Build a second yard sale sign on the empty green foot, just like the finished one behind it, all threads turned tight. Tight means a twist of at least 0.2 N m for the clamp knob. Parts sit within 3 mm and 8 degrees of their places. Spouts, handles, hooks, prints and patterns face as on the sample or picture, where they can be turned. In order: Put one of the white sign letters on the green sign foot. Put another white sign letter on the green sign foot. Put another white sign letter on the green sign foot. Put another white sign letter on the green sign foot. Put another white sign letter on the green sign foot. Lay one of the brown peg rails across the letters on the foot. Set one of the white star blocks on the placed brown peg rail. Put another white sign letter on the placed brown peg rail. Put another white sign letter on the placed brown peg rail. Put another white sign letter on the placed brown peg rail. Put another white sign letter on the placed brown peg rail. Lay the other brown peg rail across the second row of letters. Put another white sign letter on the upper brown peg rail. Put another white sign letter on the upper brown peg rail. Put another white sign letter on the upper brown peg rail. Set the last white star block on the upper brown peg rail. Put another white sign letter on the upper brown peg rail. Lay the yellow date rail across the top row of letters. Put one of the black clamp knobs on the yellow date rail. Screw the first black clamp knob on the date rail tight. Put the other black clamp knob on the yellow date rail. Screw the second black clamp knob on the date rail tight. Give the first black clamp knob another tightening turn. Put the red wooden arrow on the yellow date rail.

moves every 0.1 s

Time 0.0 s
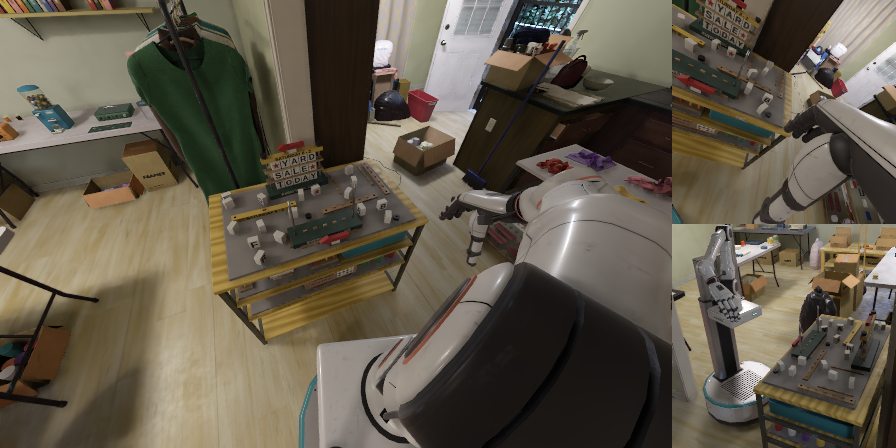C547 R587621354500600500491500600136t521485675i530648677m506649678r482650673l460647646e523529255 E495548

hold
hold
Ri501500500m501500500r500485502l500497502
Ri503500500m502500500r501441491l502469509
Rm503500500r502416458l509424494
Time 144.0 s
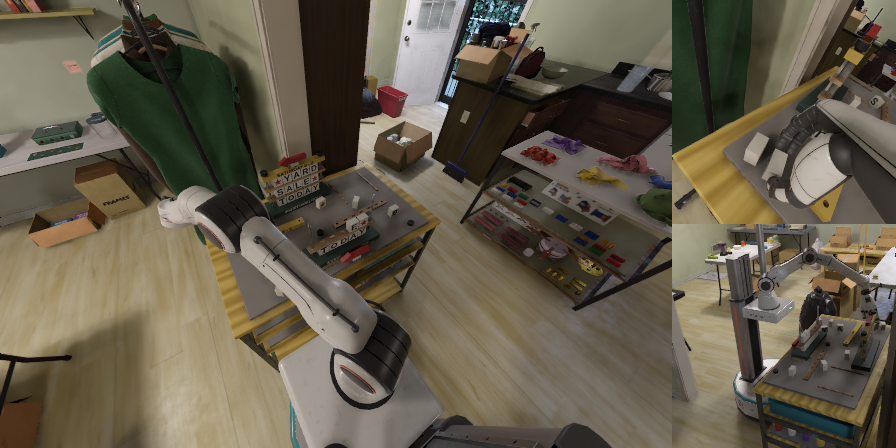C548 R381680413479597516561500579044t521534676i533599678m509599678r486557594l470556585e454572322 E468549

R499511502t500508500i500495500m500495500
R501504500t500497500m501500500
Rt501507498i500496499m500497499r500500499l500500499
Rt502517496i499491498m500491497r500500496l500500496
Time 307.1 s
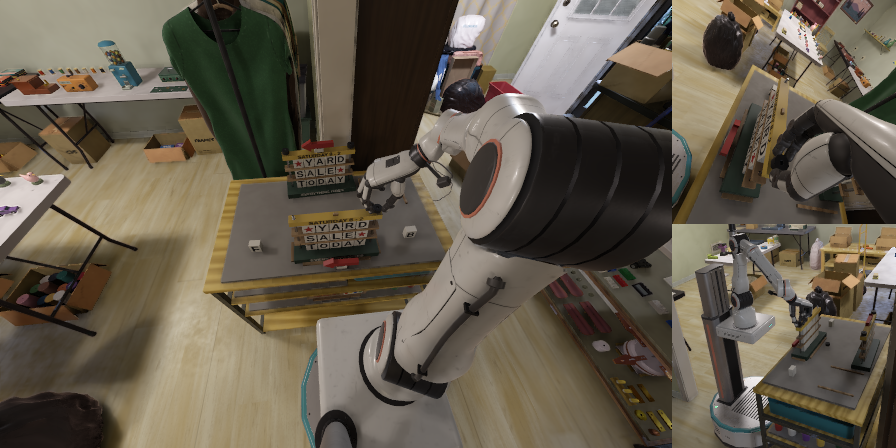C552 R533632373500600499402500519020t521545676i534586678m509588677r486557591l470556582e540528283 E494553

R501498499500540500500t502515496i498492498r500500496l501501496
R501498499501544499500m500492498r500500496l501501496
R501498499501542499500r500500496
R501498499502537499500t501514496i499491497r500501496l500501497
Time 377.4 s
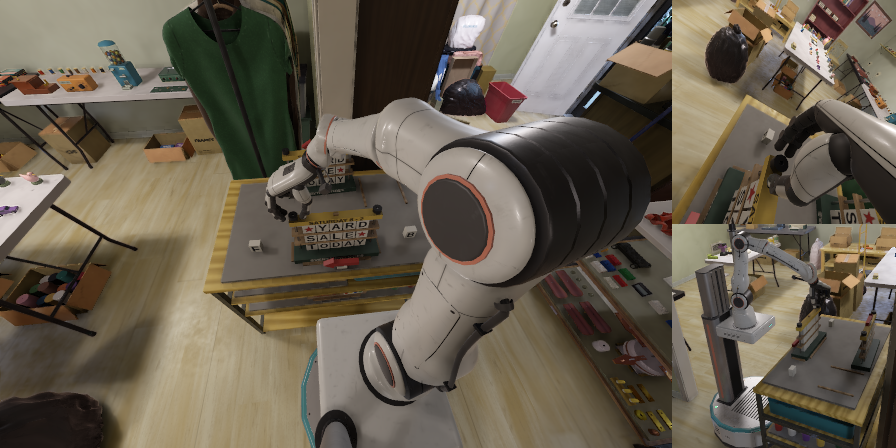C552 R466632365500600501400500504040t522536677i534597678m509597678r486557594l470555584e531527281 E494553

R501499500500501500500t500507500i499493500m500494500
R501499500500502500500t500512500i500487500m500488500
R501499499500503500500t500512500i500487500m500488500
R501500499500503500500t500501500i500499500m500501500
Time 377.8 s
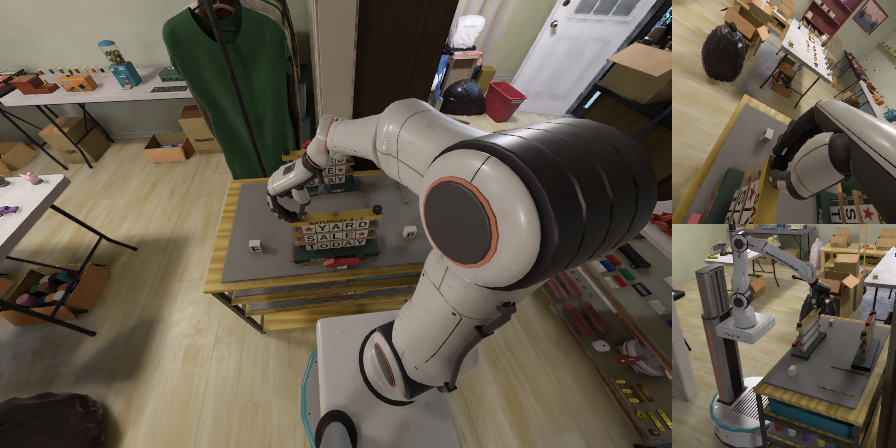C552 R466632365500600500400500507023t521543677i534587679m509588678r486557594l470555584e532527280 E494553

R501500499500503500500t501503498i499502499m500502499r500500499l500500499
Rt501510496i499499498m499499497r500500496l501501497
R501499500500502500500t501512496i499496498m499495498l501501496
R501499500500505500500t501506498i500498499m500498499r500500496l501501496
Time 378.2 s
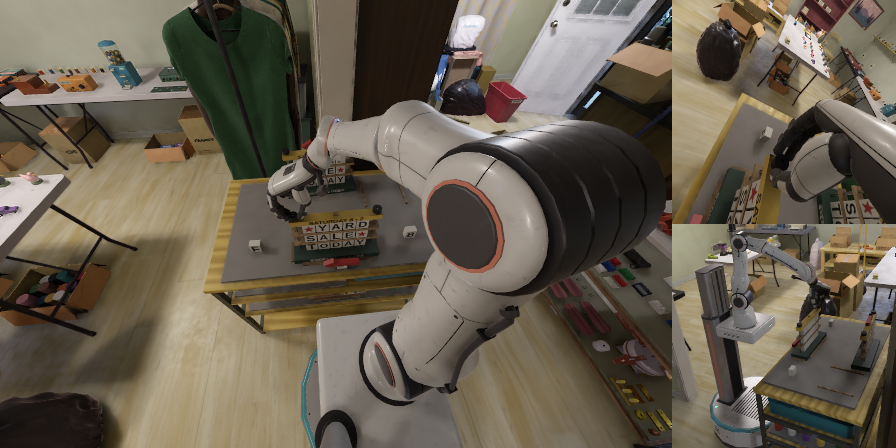C552 R466633365500600500401500511022t522545676i533588677m508589677r486557591l470556581e532527279 E494553

R500498500500514500500t500506498i500498499r500500496l501501497
R500498499501523500500t500507498i500497499m500498499r500500496l501501497
R501498499501528500500t500509498r500501496l500501497
R501498499501528500500t501511497i499496499m500496499r500501496l500501497
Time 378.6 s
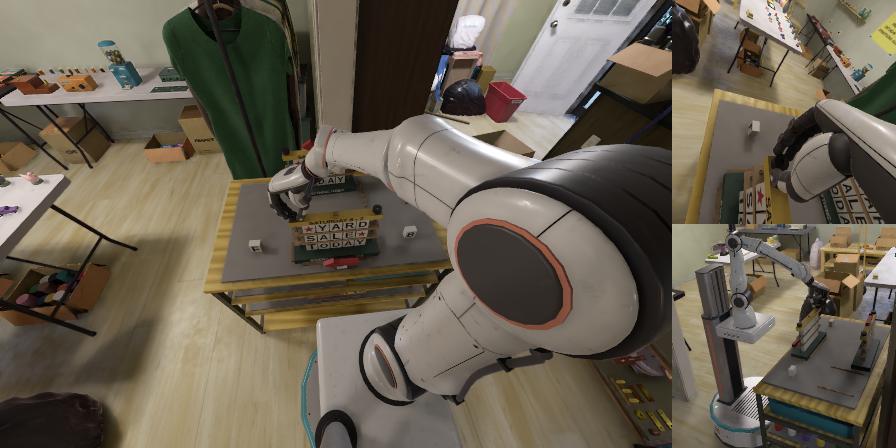C552 R466633365500600499411501545022t521545676i534588677m509590677r486557586l470558577e535526271 E494553

R501498500501523500500t502512497r500501496l500501497
R501498500501518500500i499495499r500501496l500501497
R501498500501517500500t502513497i499494499m500494498r499501497l500501497
R500498499501516500500r499501497
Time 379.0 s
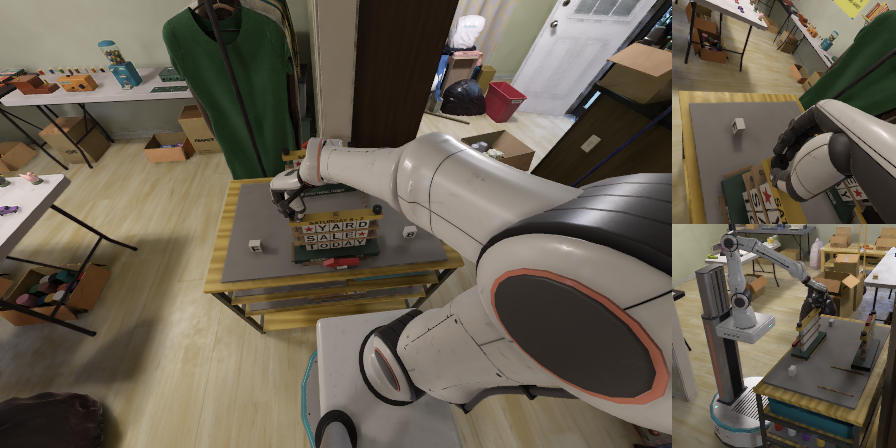C552 R466633365500600499427500569021t522546676i533588678m509589677r486558581l469559573e538526265 E494553

R500498500501516499500i499493498m499493498r499502498
R500498500501517499500t501514496i499493498
R500498499500516500500
R500498499500516500500
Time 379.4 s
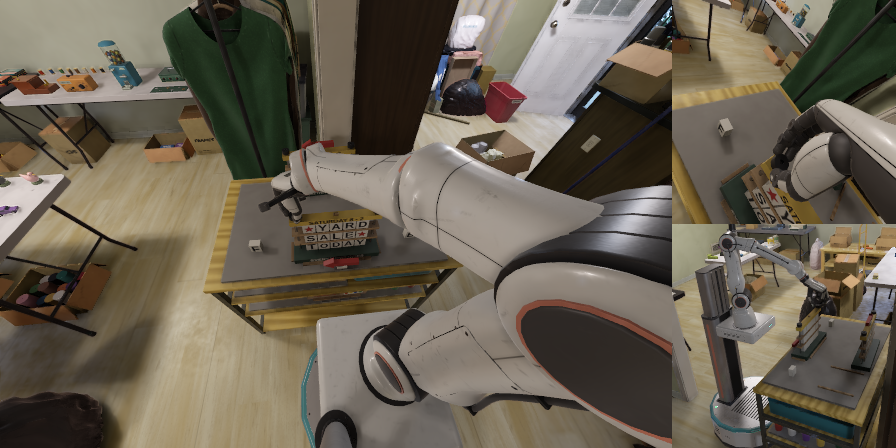C552 R466633365500600500447500585021t521546676i534587678m508589677r486560580l469559572e540527262 E494553

R500499499500516500500
R500499499500516500500
R501499499500517499500
R501499499500517499500
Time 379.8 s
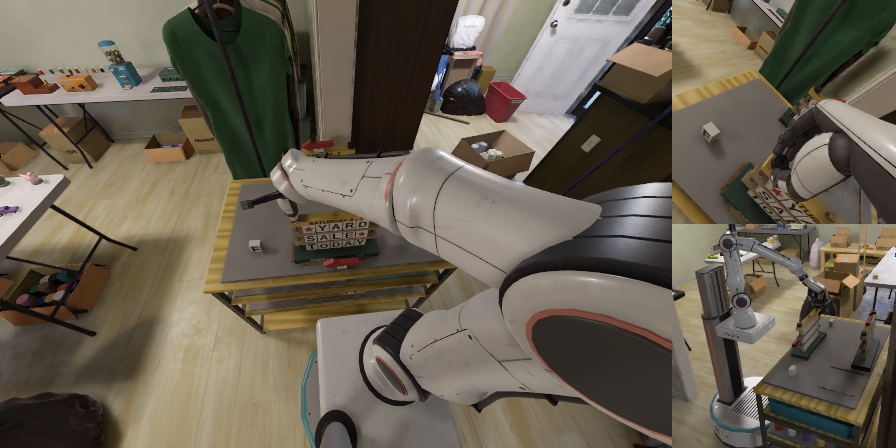C552 R466633365500600500466500594021t520546676i533587678m508589677r486560580l469559572e540527263 E494553

R501499499500520499500
R501499499499526499500
R501499499500530499500
R501499499500533499500
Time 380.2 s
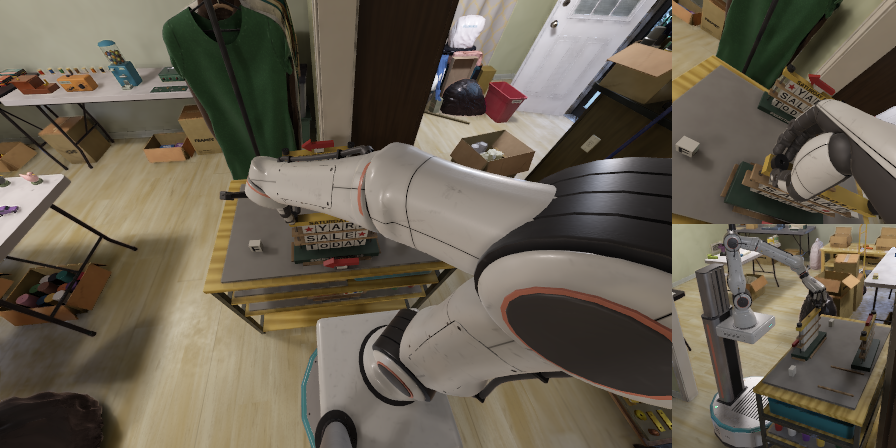C552 R466632365499600501509499600021t521546676i534587678m508589678r486560580l469559572e538526267 E494553

R501499499500539499500
R501499499499546499500
R502499500499551499500
R502500499499554499500t503514496i499492498m500492497r500502499
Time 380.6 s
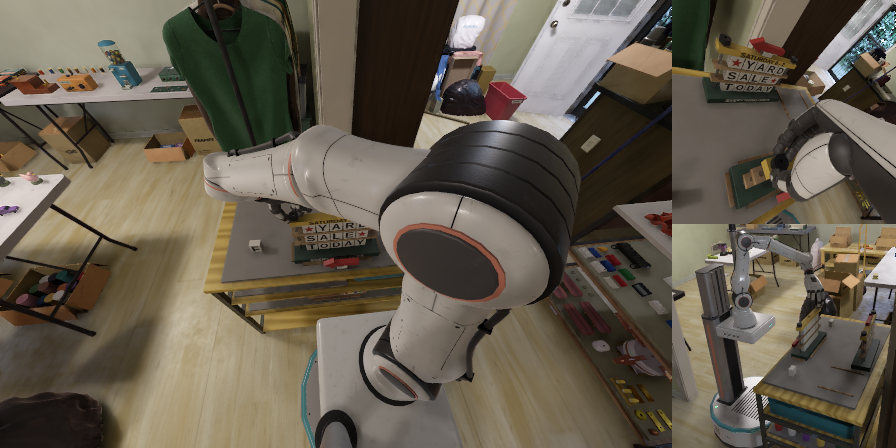C552 R466632366499600501564500577021t521546676i534587678m508589677r486560580l469559572e524528278 E494553

R502500499498555499500
R502499499498554499500
R502500499498554499500
R502500498498553500500
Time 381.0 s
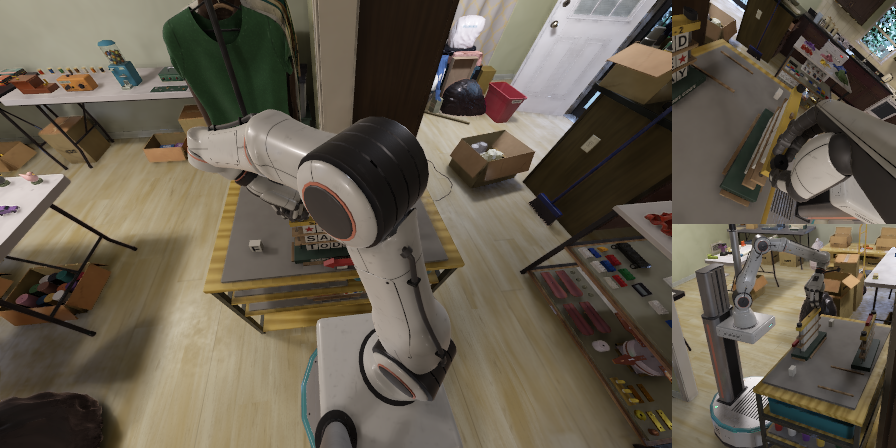C552 R466632366500600502600500495021t522545676i534586678m508588677r486561579l469559572e507535294 E494553

R502500498498554500500
R502500498498554500500
R502500498498554501500t501516496i498494498m500494498
R502500498499554501500
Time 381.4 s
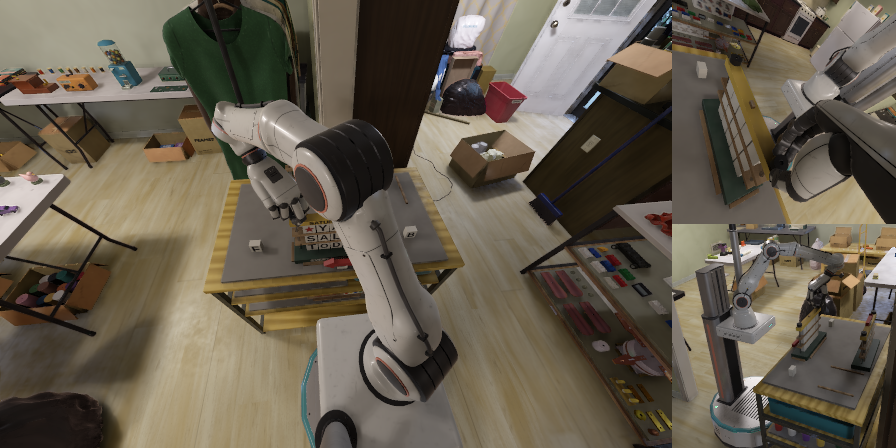C552 R466632366501600502566501425021t521545676i533586678m509588677r486561579l469559572e503543308 E494553

R502499498499553501500
R501499497499550502500
R501499498499534502500
R501499498499515502500
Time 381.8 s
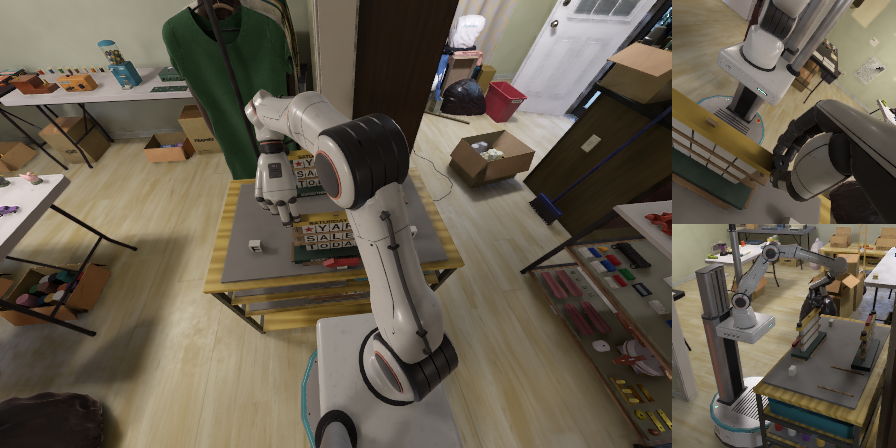C552 R466632366502600501511501401021t520545676i533586678m509588677r486561579l469559572e508544313 E494553

hold
hold
R500499498499501502500t502511497i500496498m500496498
R501499498499502501500t500502500i500499500m500499500
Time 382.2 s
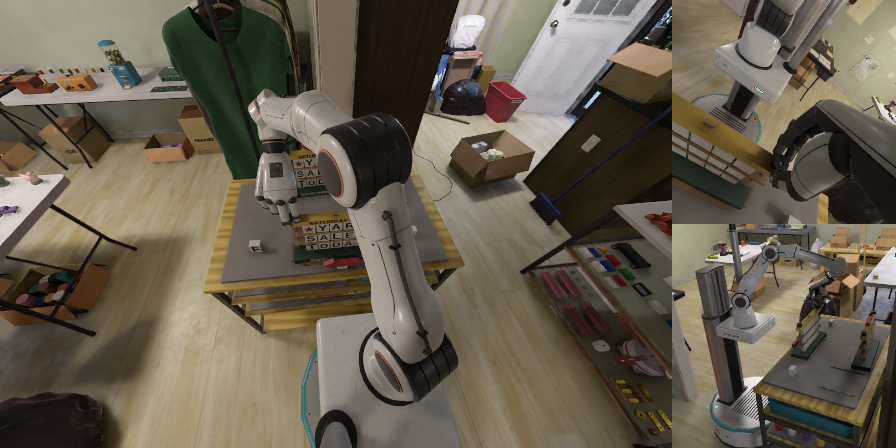C552 R466632366501600500509500400021t521545676i533586677m509588677r486561579l469559572e509543313 E494553

R501499498499503501500t500499500i500501500m500501500
R501499498500503501500t500499500i499502500m500501500
R501500498500503500500t500499500i500502500m500502500
R500500498500499500500t500498500i500503500m500503500
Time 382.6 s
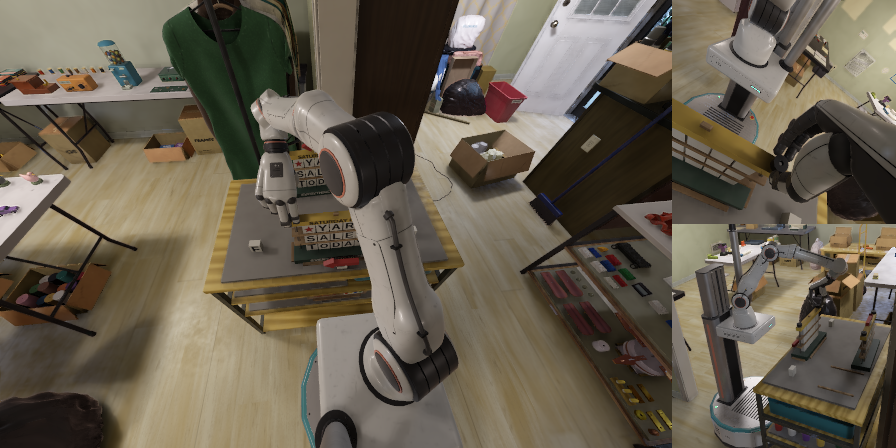C552 R466633365501600500506500400026t520542677i533588678m509590678r486561579l469559572e509543313 E494553

R501499498500481501500t500494499i500507500m500507500r500499502l500499502
R501499498500461501500t501492499i500508500r500500505l501496504
R500499499500452500500t501494500m500505500r500499507l501497507
R500499499500450499500t501498500r500495507l501499504
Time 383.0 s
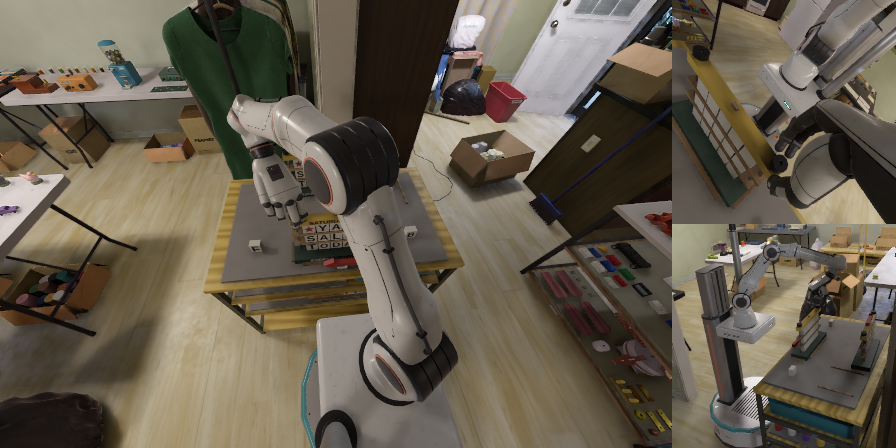C552 R466633365499600500551501414040t521535676i533596678m509596678r486561584l469556576e505544311 E494553

R501499499500449499500r500497508l500500503
R501499499500448499500r500498505l500500502
R501498499501449499500r500500503l500500502
R501498499501449499500r500500503l501500502
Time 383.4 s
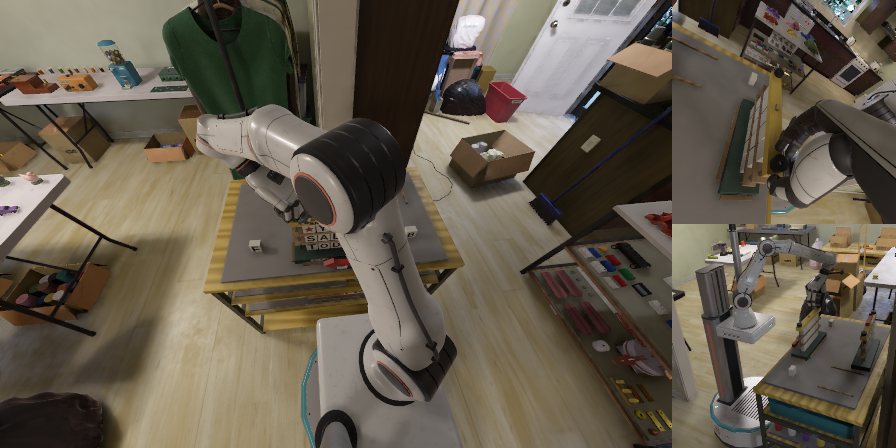C552 R466633366499600500599501483040t521535676i533597678m509597678r486557591l469556580e504539300 E494553

R501498498501449499500l501500502
R500498498500449500500l501500502
R500498499500449500500l500500503
R501498499501449500500
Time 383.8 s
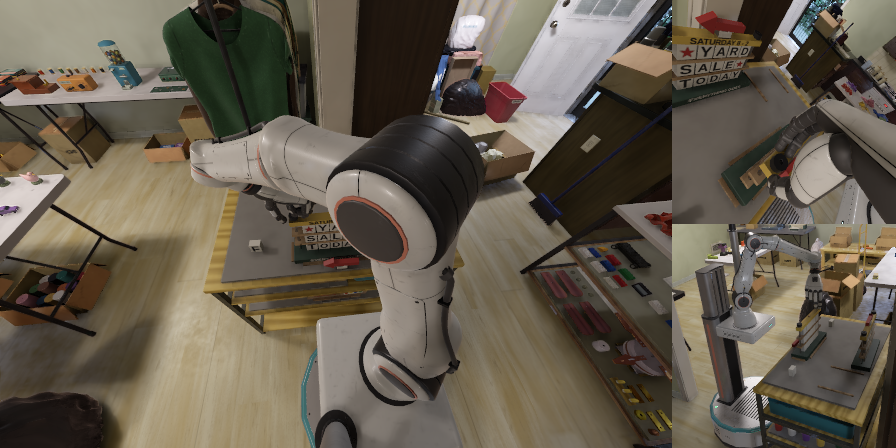C552 R466633366500600499582500557040t521535676i533597678m509597678r486557594l470556583e514531286 E494553

R501498498501449501500
R501498498501450501500
R501498499501450501500
R501498499501452502500
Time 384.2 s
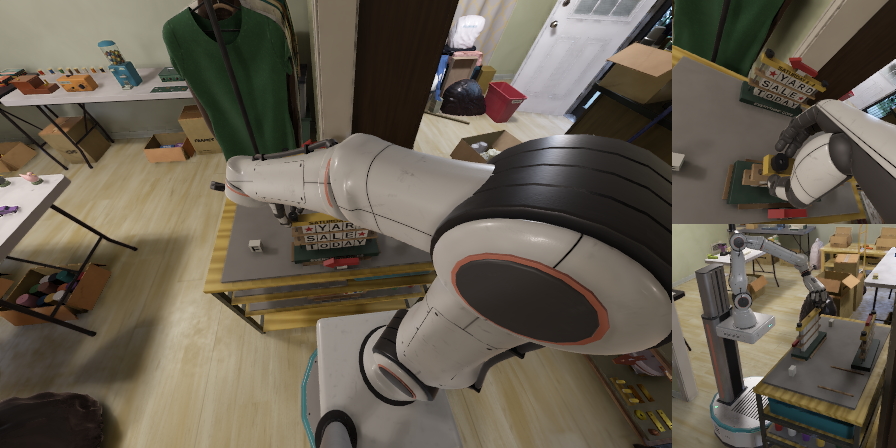C552 R466633366501600499521501598040t521535676i533597678m509597678r486557594l469556584e532526272 E494553

R502498499501461502500
R502498499501471502500
R501498500501476501500
R501498501500478501500
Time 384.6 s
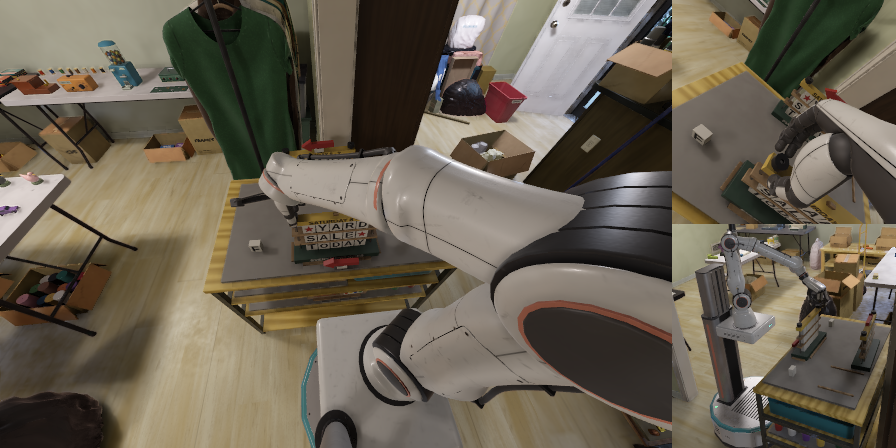C552 R466633365501600500476501597040t521535676i533597678m509597678r486557594l469556584e540527264 E494553

R502498501500479501500
R502498501501482502500
R502498500501484502500
R502499500500484501500
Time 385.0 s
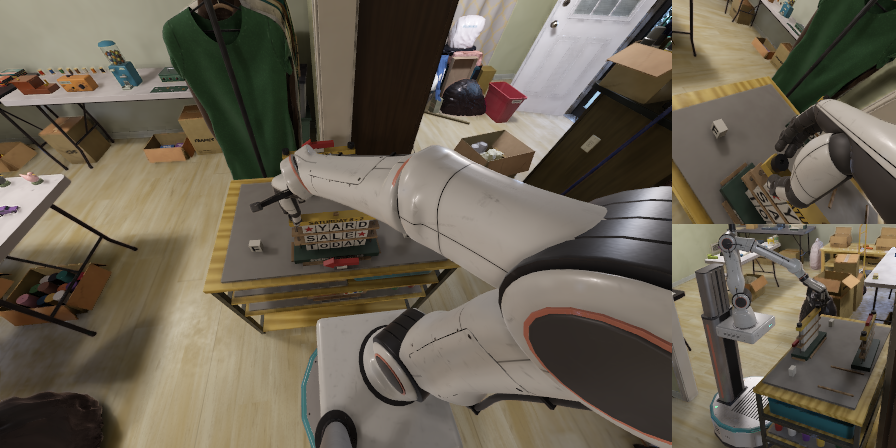C552 R466633365501600500450500586040t521535676i533597678m509597678r486557594l469556584e540527262 E494553

R502499501500484500500
R501499501500484501500
R501499501500483501500
R501499501500482501500
